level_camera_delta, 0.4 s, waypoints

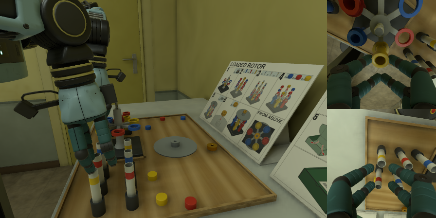R -119 172 296, 13 99 5, -34 0 94, 24, tips 19 -20 131, 19 20 131, -19 20 131, -19 -20 131. L -196 159 484, -11 99 -8, 67 1 -74, 23, tips 19 18 131, 19 -22 131, -19 -6 128, -19 5 128. Base. Camera 301, -1 28 96, 100 3 0

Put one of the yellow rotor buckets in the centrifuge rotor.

R500500500500500500499t500500500i500500501m500500501r500500501 L500529499499500499485t500486495i500523491m500510495r500491494 B500500500
